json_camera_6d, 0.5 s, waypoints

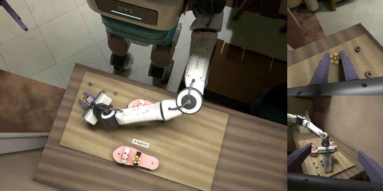R -463 -189 779, 65 76 5, -76 65 0, 128. L -274 11 1047, -58 -29 76, 57 -81 13, 29. Base. Camera 1072, -1 -16 -99
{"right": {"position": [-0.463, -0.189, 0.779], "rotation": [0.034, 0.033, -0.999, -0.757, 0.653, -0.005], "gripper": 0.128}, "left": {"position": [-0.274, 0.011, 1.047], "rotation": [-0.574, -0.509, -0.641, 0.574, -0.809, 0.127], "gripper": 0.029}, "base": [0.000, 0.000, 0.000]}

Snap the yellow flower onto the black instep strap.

{"right": {"position": [-0.464, -0.189, 0.780], "rotation": [0.034, 0.033, -0.999, -0.757, 0.653, -0.004], "gripper": 0.128}, "left": {"position": [-0.269, 0.009, 1.032], "rotation": [-0.578, -0.504, -0.642, 0.567, -0.814, 0.128], "gripper": 0.019}, "base": [0.000, 0.000, 0.000]}
